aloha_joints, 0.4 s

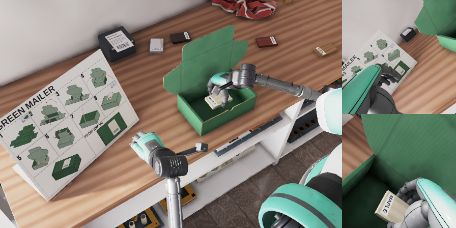R joints 48 28 -43 105 19 -94 54, 552 -122 915, 0 0 -100, 98 -20 0, 51, tips 14 12 124, 21 78 125, 3 78 125, -13 78 122, -27 74 109. L joints 17 52 -1 131 47 -75 20, 484 247 1008, 23 -5 -97, -94 25 -24, 79, tips 15 0 124, 21 -94 125, 4 -94 125, -12 -95 122, -28 -96 107. Torso joints 260. Base. Camera 18 594 1924, 46 -42 -78, -68 -73 -1
[0.296, 0.905, -0.009, 2.285, 0.828, -1.306, 0.341, 0.82, 0.015, 0.000, 0.124, 0.021, -0.094, 0.125, 0.004, -0.094, 0.125, -0.012, -0.095, 0.122, -0.028, -0.096, 0.107, 0.834, 0.485, -0.757, 1.837, 0.324, -1.643, 0.949, 0.53, 0.014, 0.012, 0.124, 0.021, 0.078, 0.125, 0.003, 0.078, 0.125, -0.013, 0.078, 0.122, -0.027, 0.074, 0.109, 0.260, 0.000, 0.000, 0.000]

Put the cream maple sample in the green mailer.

[0.296, 0.905, -0.009, 2.286, 0.828, -1.306, 0.341, 0.83, 0.015, 0.001, 0.124, 0.021, -0.094, 0.125, 0.004, -0.094, 0.125, -0.012, -0.095, 0.122, -0.028, -0.096, 0.106, 0.767, 0.491, -0.784, 1.797, 0.272, -1.547, 0.970, 0.37, 0.014, 0.034, 0.121, 0.020, 0.066, 0.123, 0.004, 0.071, 0.124, -0.013, 0.075, 0.122, -0.027, 0.074, 0.109, 0.260, 0.000, 0.000, 0.000]
